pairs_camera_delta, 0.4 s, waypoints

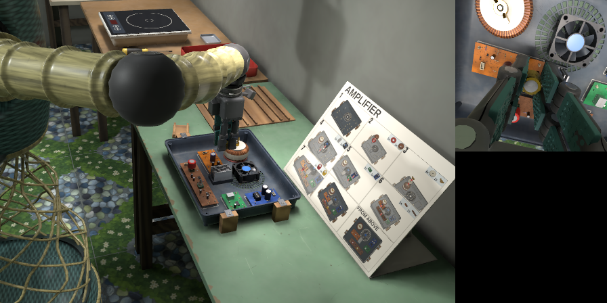R -7 -28 1344, -8 82 56, 37 55 -75, 17. Base. Camera 822, 8 -83 -55

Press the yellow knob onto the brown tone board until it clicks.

position x=-50 y=+53 z=-66 rotation rx=-0.3 ry=-0.2 rz=+0.3 grip=-17 | base forward=+0 left=+0 turn_left=+0.0
